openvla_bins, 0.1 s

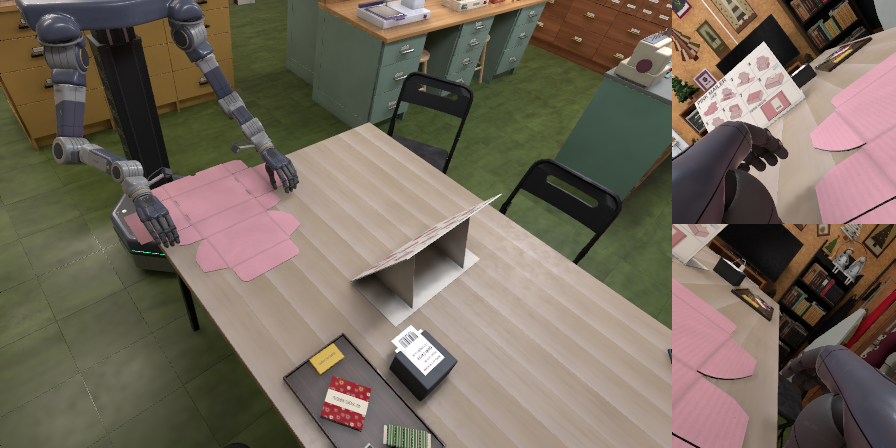R -502 39 1216, 23 90 38, 62 16 -77, 90, tips 14 -8 123, 21 97 125, 4 97 125, -12 98 122, -28 98 106. L -194 -129 1434, 23 90 37, -62 -16 77, 74, tips 15 0 123, 21 -89 126, 4 -89 125, -12 -90 122, -27 -91 108. Base. Camera 992, 11 -69 -71

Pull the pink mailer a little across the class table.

129 130 128 128 128 128 240 128 129 128 128 128 128 128 128 128 128 128 128 128 128 128 129 130 128 128 128 128 202 128 127 128 128 128 128 128 128 128 128 128 128 128 128 128 129 128 128
